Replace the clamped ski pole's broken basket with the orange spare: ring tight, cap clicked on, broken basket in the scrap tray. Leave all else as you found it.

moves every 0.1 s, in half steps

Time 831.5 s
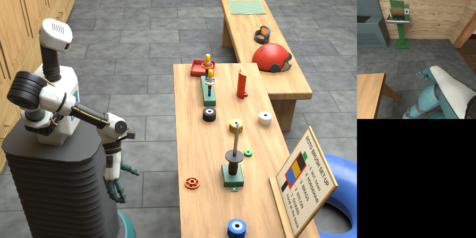C536 R454761510550587500463521409096t515488623i521606624m504606625r487607622l472604602e381665519

R498496504
hold
Ri501500500r500489501l500498501
R499498502i502500500m501500500r500458494l502476507
Rm502500500r502436467l506446496
Rm502500500r503448447l507438468
Ri501500500r502475456l504461454
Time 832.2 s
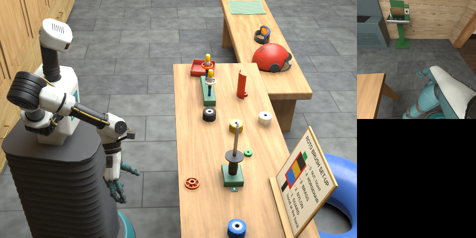C536 R454761510550587500463521409096t515488623i523606624m506606625r489543592l477551599e381665519

Rl502488462
hold
Rr500501495l501501494
R504494500502504496500r500500498l500500498
R510492494507512490500r500500498
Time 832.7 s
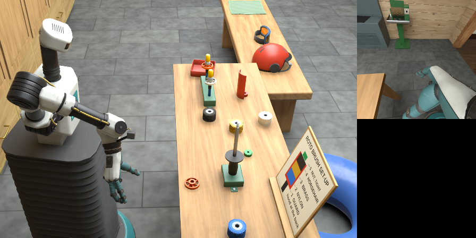C536 R454761510550586500463522410096t515488623i524605624m506606625r490540568l479539560e381665519

R519488485518522483500r500500498
R528484477527532476500r500500498
R535482469534538470500r500501499
R537480465538542466500r500501499
R535480464543544466500
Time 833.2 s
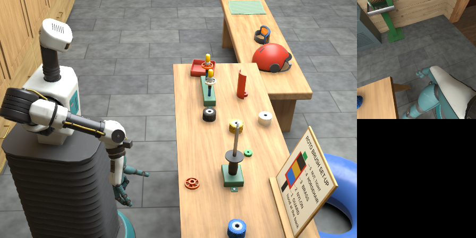C536 R462758504567574503449550430096t515488623i524605624m506606625r490540566l478539560e376674507

R533482463546544465500
R531484462546542465500
R531486462545540467500
R530488461546538468500
R529488463547538466500
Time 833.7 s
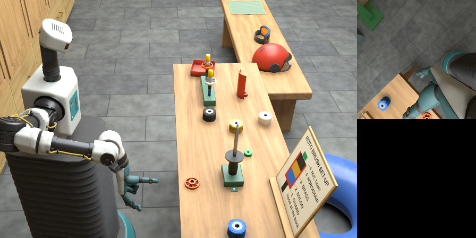C536 R471754494586551500450584477096t515488623i524605624m506606625r490540566l478539560e368690494

R529488463550538466500
R527490462549536467500
R528490460550534466500
R529492463550534466500
R528492465551534464500
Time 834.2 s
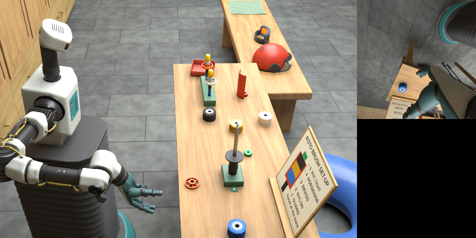C536 R478751483596527489477593528096t515488623i524605624m506606625r490540566l478539560e362711486

R528492465550532466500
R528492465551532464500
R528490465551532464500
R527492467552530462500
R527490467550530461500
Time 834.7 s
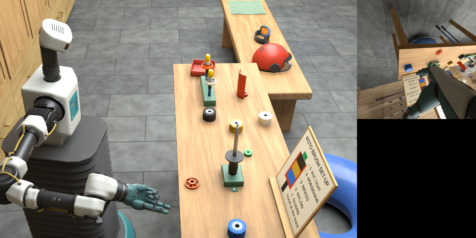C536 R485749474596509472512576564096t515488623i524605624m506606625r490540566l478539560e361732483

R527490467550530461500
R526488468550530461500
R525488470550528461500
R522488471550528461500
R521488473548530460500
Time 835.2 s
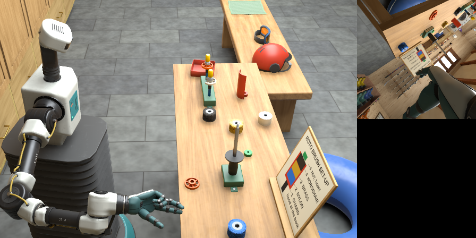C536 R491747465586497450549532581096t515488623i524605624m506606625r490540566l478539560e364755487

R518488475548530460500
R517486477548530460500
R515486481550530461500
R513484484550530461500
R509486487550530461500
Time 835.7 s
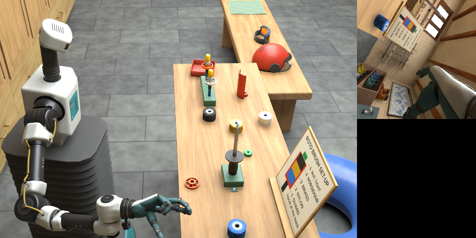C536 R494745457567499426571473565096t515488623i524605624m506606625r490540566l478539560e372772495

R505486491549532463500
R503484495549532463500
R499484502549532463500
R494486506551532464500
R487488511553532465500
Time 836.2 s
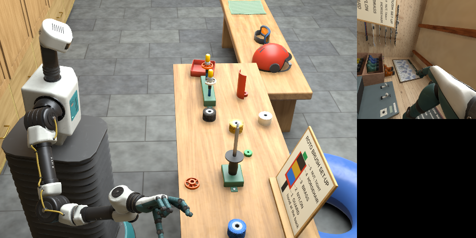C536 R494744454548517414568430524096t515488623i524605624m506606625r490540566l478539560e385785506

R483490516554532467500
R476494524554530470500
R474496532556530471500
R469498540557530474500
R465500549559530475500
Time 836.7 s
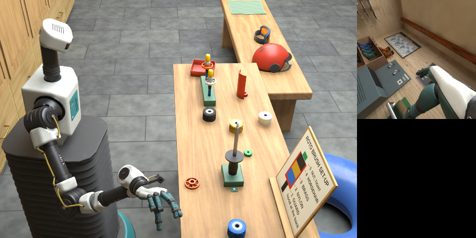C536 R488745460534547419547417471096t515488623i524605624m506606625r490540566l478539560e399791519

R461502556559528479500
R461504561557524483500
R465504556548520487500
R475502543532514492500
R483498527518508496500
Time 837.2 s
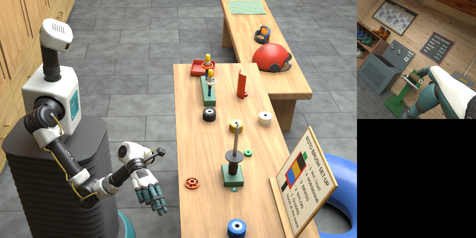C536 R480747474530574439527432431096t515488623i524605624m506606625r490540566l478539560e411791531

R490498515510504498500
R494496508
hold
R496496503500500500500
R499496502
hold
R499494502
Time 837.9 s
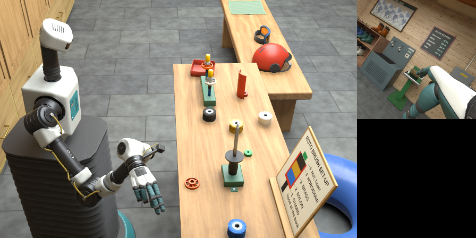C536 R479748475529576442525436428096t515488623i524605624m506606625r490540566l478539560e412790532

R496486503e497490496
R496474503e496478498
R496458503e494462499
R497448505e495452502
R498438504e499442502
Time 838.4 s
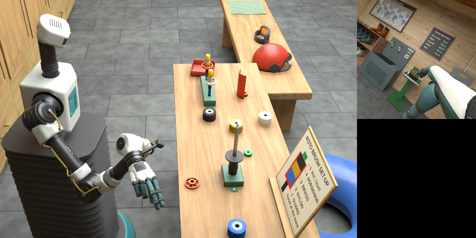C536 R479741475529576442525435428096t515488623i524605624m506606625r490540566l478539560e413784532

R498440504e497444501
R499446502e496446500
R499452502e493450501
R499452502e493452501
R498452504e493452501
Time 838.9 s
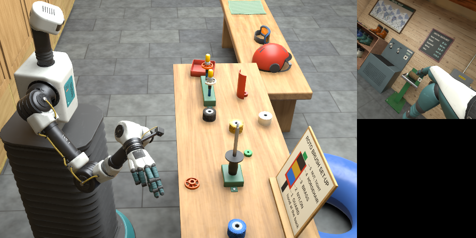C536 R479729475529576442525436428096t515488623i524605624m506606625r490540566l478539560e412770533

R500454504e493454501
R500456504e493454501
R498454504e494454499
R499452502e495454497
R499456502e495456497
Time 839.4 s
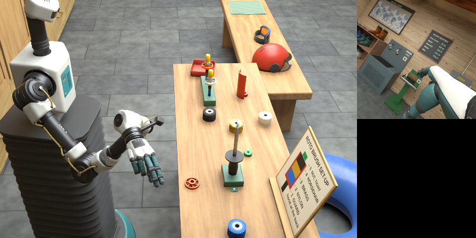C536 R479717475529576442525436428096t515488623i524605624m506606625r490540566l478539560e412759534

R498458504e495458497
R498460504e492460498
R498466504e488462498
R498480504
hold
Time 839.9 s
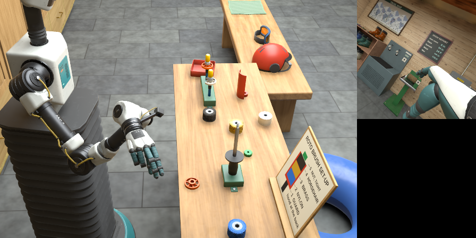C536 R479708475529576442525436428096t515488623i524605624m506606625r490540566l478539560e410749534

hold
R499494502
hold
hold
hold
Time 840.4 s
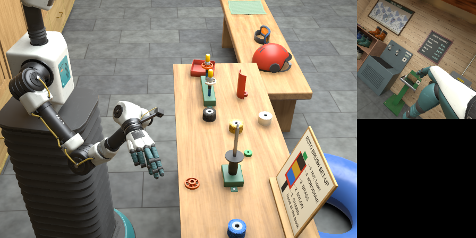C536 R479709475529576442525436428096t515488623i524605624m506606625r490540566l478539560e410750534

B500503501
B500509501
B500516502
B500522503
B499528505
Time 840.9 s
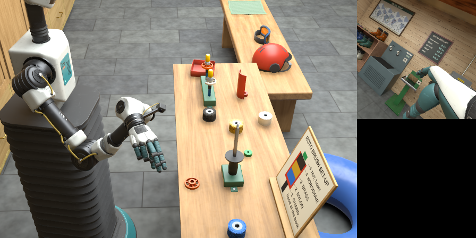C536 R481709484530576443526436428096t515488623i524605624m506606625r490540566l478539560e412750541

B499534505
B499539506
B499543506
B499548507
B499552508
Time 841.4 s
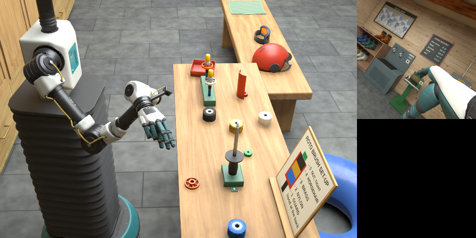C536 R487709509531576443528436429096t515488623i524605624m506606625r490540566l478539560e416750563

B499557509
B499560509
B499563510
B498567510
B498568510
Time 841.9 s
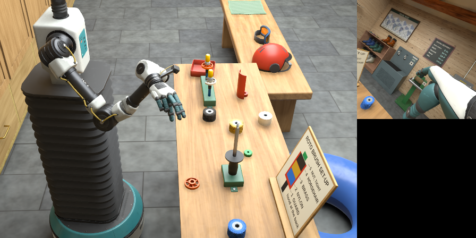C536 R495709547533576444530436430096t515488623i524605624m506606625r490540566l478539560e422750598

B498570511
B499570511
B499572511
B498571511
B498570511
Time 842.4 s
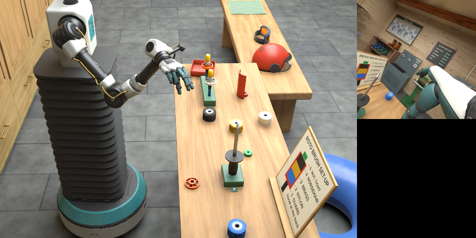C536 R502709591535576446533436431096t515488623i524605624m506606625r490540566l478539560e427750638

B498570511
B499567510
B499565510
B499563509
B498559509
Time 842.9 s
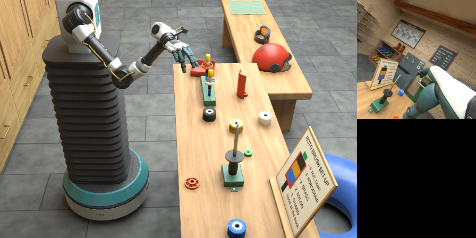C536 R507709632537576447536435432096t515488623i524605624m506606625r490540566l478539560e430750676

B498556509
B499552508
B499548507
B499543506
B499537506
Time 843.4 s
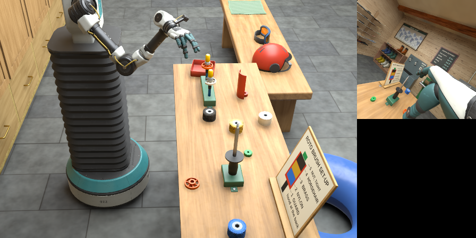C536 R509709662539576448538435434096t515488623i524605624m506606625r490540566l478539560e431750705

B500532505
B500526504
B500520503
B500515502
B500508501
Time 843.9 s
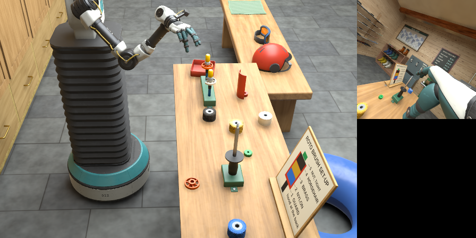C536 R511709675540576449538435434096t515488623i524605624m506606625r490540566l478539560e432750719

hold
hold
R510498515505500503500
R525498538511500508500
R546500567518500514500
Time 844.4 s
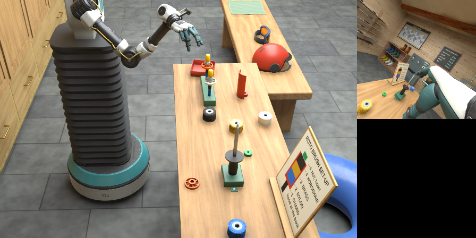C536 R514709679537580453541440431096t515488623i524605624m506606625r490540566l478539560e435748724

R560508584522500518500
R567518588525498520500
R567530583527498521500
R562544576527500521500
R556558569529500522500
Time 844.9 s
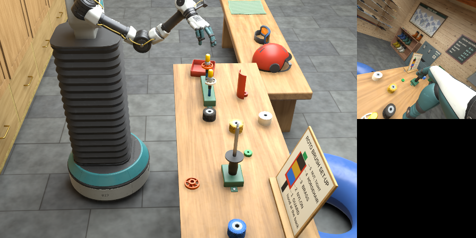C536 R530718700521594472550465420096t515488623i524605624m506606625r490540566l478539560e448736742

R546576558530498520500
R536590547530498520500
R523600528528498520500
R513598514526500519500
R504580505519500515500
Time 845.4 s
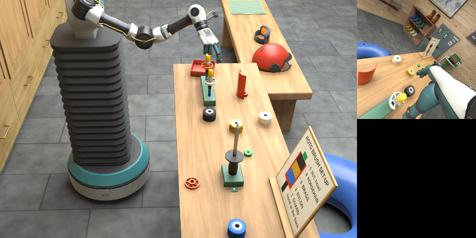C536 R536742709504600495554494416096t515488623i524605624m506606625r490540566l478539560e450731744

R501554503513500509500
R498526504506498506500
R498510504504500502500
R496500503502500501500
R497498501
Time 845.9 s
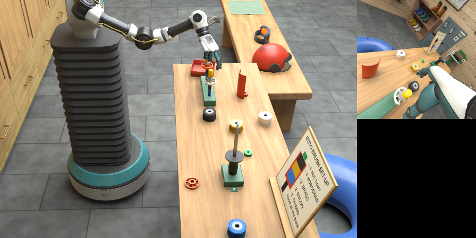C536 R536748709500600500554500416096t515488623i524605624m506606625r490540566l478539560e450732742

hold
hold
hold
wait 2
R495492504
R494492506
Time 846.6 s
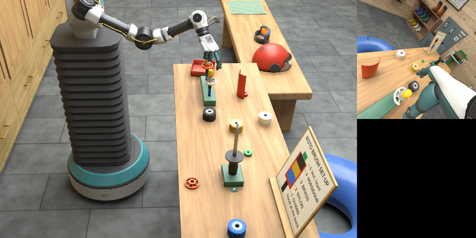C536 R536747709500600500554500416096t515488623i524605624m506606625r490540566l478539560e450732742

hold
hold
hold
R496508500t500510501i500486501m500489500
R495524497t500512501i500485501m500488500
R494544499t500513501i500487500m500488500
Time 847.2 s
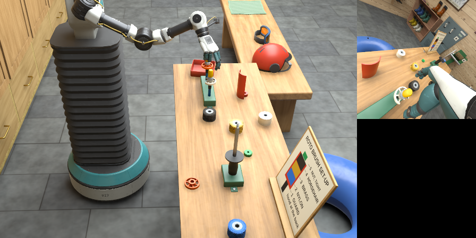C536 R536750709500600500554500416085t515496624i524594626m506598625r490540566l478539560e449733742

R496552500t500512500i500489500m500488500
R496548503t500513500i500488500m500488500
R498536504t500512500i500488500m500488500
R498520504t500511500i500495500m500489500
Rt500504500i500496500m500495500
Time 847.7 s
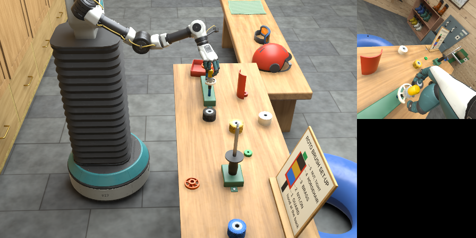C536 R536760709500600500554500416051t515513624i524578625m506580625r490540566l478539560e447738742

R497498501t500503500m500496500
Rt500499500i500499500m500499500
Rt500509499i500495499m500494499r500500499l501500499
Rt500502500i500499500m500499500r501500500l501500500
Rt500509499i500496500m500495499r500500499l500500499
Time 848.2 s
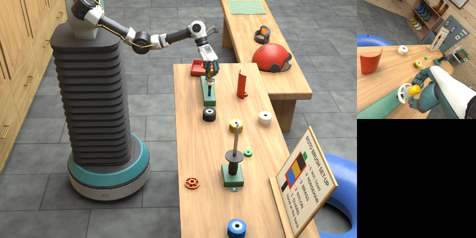C536 R536761709500600500554500416040t515520624i524574625m506575625r490540566l479539559e447738742

Rt500508500i500490500m500490500r500500501l500500501
R500498500t500510500i500488500m500488500
Rt500509500i500488500m500489500
Rt500509500i500495500m500495500
R496496503t500499500i500499500m500499500
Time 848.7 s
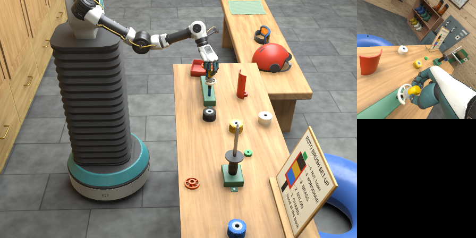C536 R536761708500600500554500416019t515529625i524563626m506564626r490540566l479539560e447738742

Rt500505498i499498499m500497498r500500498l500500499
Rt501511496i499494498m500494497r500500497l501500497
Rt501516495i499492497m500492496
Rr500500497l501500497
Rt501518494i498490497m500489496r500500497l501500497
R497494501t502523492i498488496m499487495
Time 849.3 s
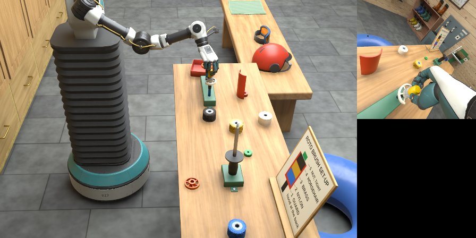C536 R536761708500600500554500416017t516531624i524561625m506563625r490540562l479539556e447738742

R496492500t502524491r500500497l500500498
R496486500i498488496m499487495r500500497l500500498
R496478500l500500498
R497468501r500501497l500501498
R497458501
